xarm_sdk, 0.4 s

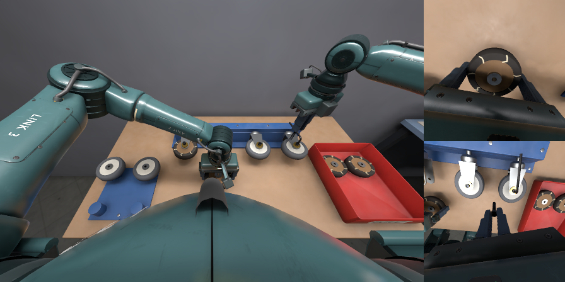R 433 -279 231, 0 0 -100, 33 -94 0, 12. L 343 -23 63, 1 -1 -100, 0 100 -1, 99. Base. Head 0 50. Camera 106 0 548, 64 0 -76, 0 -100 0
right.set_servo_cartesian([432.6, -278.9, 231.4, 180.0, -0.1, 19.4])
right.set_gripper_position(93)
left.set_servo_cartesian([343.4, -23.3, 62.9, -179.5, 0.5, -179.9])
left.set_gripper_position(768)
base.move(0.0, 0.0, 0.0)
head.move(0.1, 49.9)

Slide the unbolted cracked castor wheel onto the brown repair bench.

right.set_servo_cartesian([432.8, -278.8, 231.4, 179.9, -0.1, 19.4])
right.set_gripper_position(0)
left.set_servo_cartesian([310.5, 2.7, 18.9, -180.0, 0.0, -180.0])
left.set_gripper_position(663)
head.move(0.2, 49.9)
